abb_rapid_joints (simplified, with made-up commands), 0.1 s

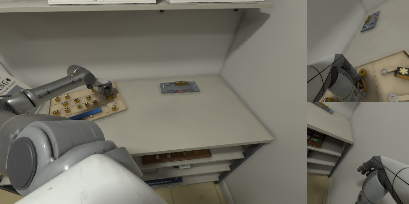R joints 9 37 9 143 52 -104 12, 468 -332 912, 0 0 -100, 91 42 0, 104, tips 9 -10 133, 25 112 135, 6 113 135, -11 113 131. L joints -47 64 38 106 81 -49 -10, 294 742 829, 0 0 -100, -99 -12 0, 11, tips 15 -31 134, 17 -69 135, 7 -47 80, -11 -44 71. Torso joints 670. Base. Head 50 43. Camera 105 65 1374, 47 56 -68, 77 -64 0
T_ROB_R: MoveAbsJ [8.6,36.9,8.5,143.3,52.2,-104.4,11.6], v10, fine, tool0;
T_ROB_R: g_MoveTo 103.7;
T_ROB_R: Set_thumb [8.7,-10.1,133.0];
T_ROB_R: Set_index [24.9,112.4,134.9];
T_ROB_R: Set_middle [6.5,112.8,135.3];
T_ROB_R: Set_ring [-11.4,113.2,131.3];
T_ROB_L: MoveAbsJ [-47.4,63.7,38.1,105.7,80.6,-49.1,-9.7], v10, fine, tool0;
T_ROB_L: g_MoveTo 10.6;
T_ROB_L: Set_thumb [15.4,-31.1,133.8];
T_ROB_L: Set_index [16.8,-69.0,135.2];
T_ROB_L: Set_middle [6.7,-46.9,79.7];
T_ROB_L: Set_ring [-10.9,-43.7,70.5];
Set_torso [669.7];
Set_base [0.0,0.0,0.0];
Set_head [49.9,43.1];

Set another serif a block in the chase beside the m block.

T_ROB_R: Set_thumb [8.8,-9.9,133.1];
T_ROB_R: Set_index [24.9,112.2,134.9];
T_ROB_R: Set_middle [6.5,112.7,135.4];
T_ROB_R: Set_ring [-11.4,113.0,131.4];
T_ROB_L: MoveAbsJ [-47.8,64.0,39.0,106.0,81.0,-49.6,-9.4], v40, fine, tool0;
T_ROB_L: g_MoveTo 0.0;
T_ROB_L: Set_thumb [16.9,-48.5,128.8];
T_ROB_L: Set_index [18.7,-53.4,130.5];
T_ROB_L: Set_middle [6.7,-46.8,76.5];
T_ROB_L: Set_ring [-10.9,-43.7,68.0];
Set_base [0.0,-0.1,0.0];
